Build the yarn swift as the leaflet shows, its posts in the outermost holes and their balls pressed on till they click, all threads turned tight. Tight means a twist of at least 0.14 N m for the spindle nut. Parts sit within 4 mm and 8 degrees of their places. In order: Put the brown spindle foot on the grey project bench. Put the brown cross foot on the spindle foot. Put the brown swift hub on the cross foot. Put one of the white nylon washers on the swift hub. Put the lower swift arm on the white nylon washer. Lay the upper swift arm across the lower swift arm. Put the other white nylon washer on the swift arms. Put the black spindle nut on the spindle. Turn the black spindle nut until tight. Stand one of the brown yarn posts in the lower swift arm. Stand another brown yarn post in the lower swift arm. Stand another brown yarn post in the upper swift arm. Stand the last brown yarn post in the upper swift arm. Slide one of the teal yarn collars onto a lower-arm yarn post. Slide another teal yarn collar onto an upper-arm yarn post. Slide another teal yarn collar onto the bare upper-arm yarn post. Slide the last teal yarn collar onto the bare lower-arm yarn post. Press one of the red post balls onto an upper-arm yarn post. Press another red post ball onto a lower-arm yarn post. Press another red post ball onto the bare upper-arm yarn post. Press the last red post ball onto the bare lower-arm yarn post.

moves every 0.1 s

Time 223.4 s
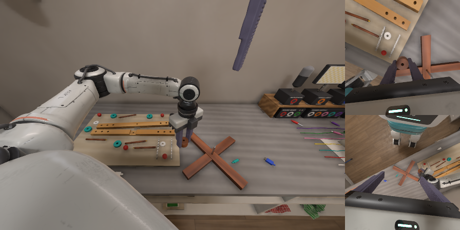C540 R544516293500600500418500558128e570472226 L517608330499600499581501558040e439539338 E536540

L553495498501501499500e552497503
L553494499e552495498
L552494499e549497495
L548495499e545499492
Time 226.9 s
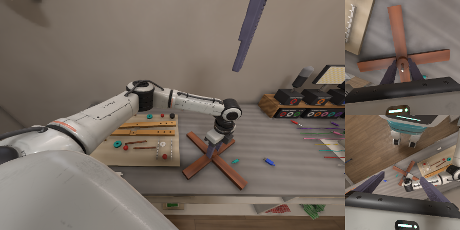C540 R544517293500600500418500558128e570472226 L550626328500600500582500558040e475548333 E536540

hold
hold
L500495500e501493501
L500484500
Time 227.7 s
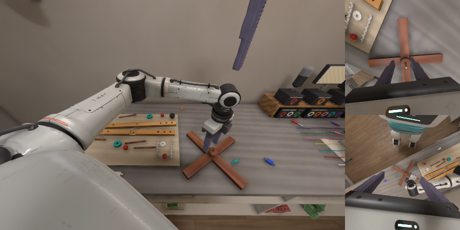C539 R544516293500600500418500558128e570472226 L543613331500600501576499565056e470541336 E536540

L460500515499483501488
L458503514499482500500
L458503513500483500500e458497504
L458503512500483501500
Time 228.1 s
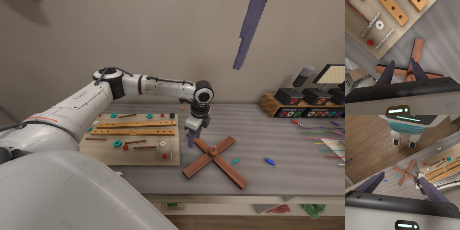C540 R544516293500600500418500558128e570472226 L525613337500600500556499583045e452540338 E536540

L458503511500483501500
L458503509500483501500
L458503508500483501500
L459503508500483500500
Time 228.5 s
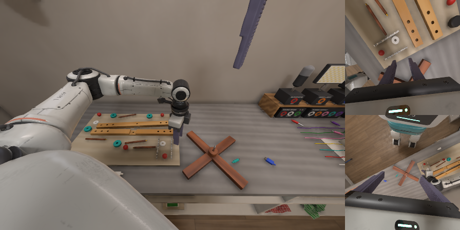C540 R544515293500600500418500558128e569472226 L506615341500600501532499595044e433540337 E536540

L460503507499483500500
L462502505499484501500
L467502503500486501500e472496489
L476502503500490501500
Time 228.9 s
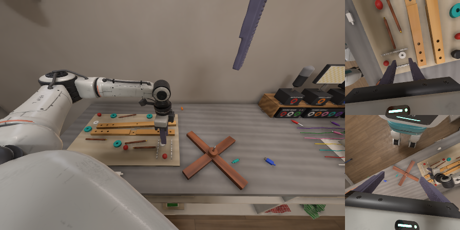C540 R544516292500600500418500558128e570472226 L492616343500600500511500599044e418541331 E536540

L486502502500494500500
L495504500
L500504500
L501503500
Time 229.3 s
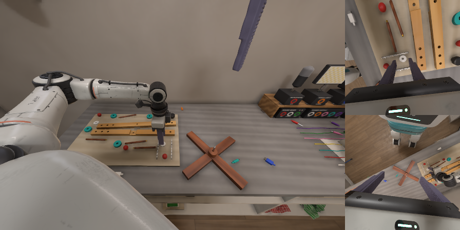C540 R544516293500600500418500558128e570472226 L488618343500600500506500600044e415541330 E536540

L501501500
hold
hold
L500508501
L500517501
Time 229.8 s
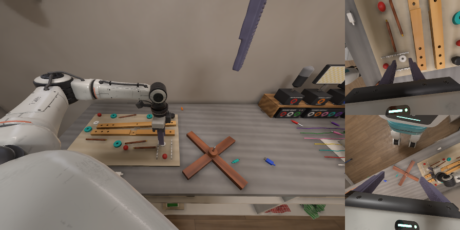C540 R544516293500600500418500558128e570472226 L488619344500600500506500600044e415541330 E536540

L500521501
L500519501
L500515500
L500510500
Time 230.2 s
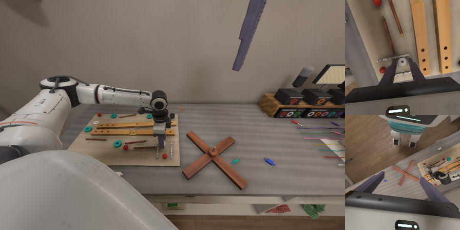C540 R544516293500600500418500558128e570472226 L488627344500600500506500600044e416544330 E536540

L500505500
hold
L500500500500500500460
L500500500500500501460
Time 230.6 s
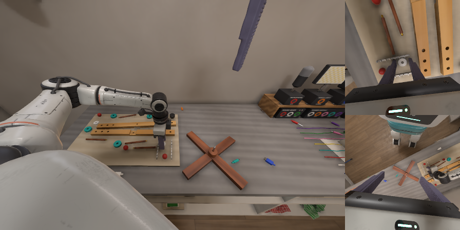C540 R544516293500600500418500558128e570472226 L488629344500600500506500600044e416545330 E536540

L500500500500500501460
L500500500500500500500
hold
L500500500500500500490
L500500500500500500490
L500500500500500500490
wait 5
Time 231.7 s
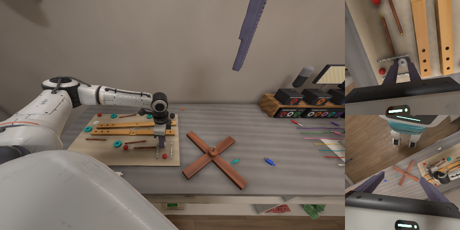C540 R544516293500600500418500558128e570472226 L488629344499600500506500600031e417545331 E536540

L501488500
L506477500
L524477500
L543483500e538496515
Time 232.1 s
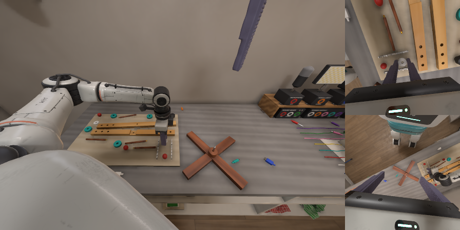C540 R544516293500600500418500558128e570472226 L491622344499600500506500600031e420543332 E536540

L552486498500501500500e549494516
L553486495
L552485491
L552485488
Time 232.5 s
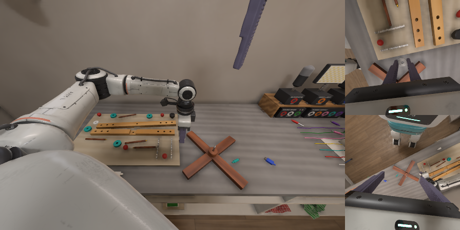C540 R544516293500600500418500558128e569472226 L516614342499600500507500600031e442540338 E536540

L551487485500501500500
L550487483
L548488481e546492495
L544489480
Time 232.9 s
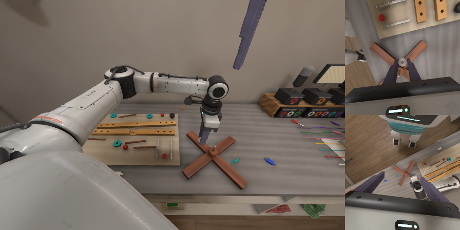C540 R544516293500600500418500558128e569472226 L538609334499600500508500600031e464538337 E536540

L535490483500501499500
L524494487
L512499493
L505503498
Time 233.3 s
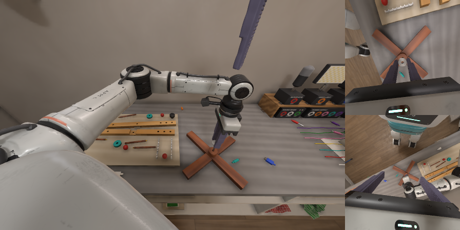C540 R544516293500600500418500558128e569472226 L549606328499600500509500600031e475537334 E536540

L502505500
L501504500
L500502500
L500501500
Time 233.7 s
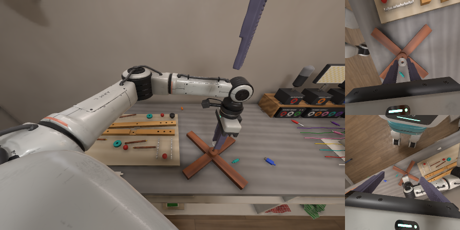C540 R544516293500600500418500558128e570472226 L550607328500600500509500600031e475538334 E536540

L500501500
hold
hold
hold
L500505500
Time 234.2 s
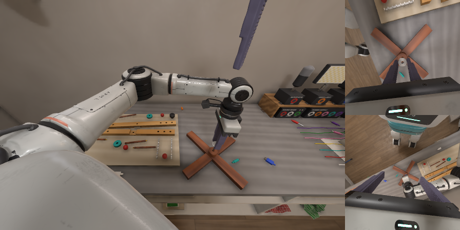C540 R544516293500600500418500558128e570472226 L550608328500600500509500600031e475538334 E536540

L500510500
L500513500
L500513500
L499515500
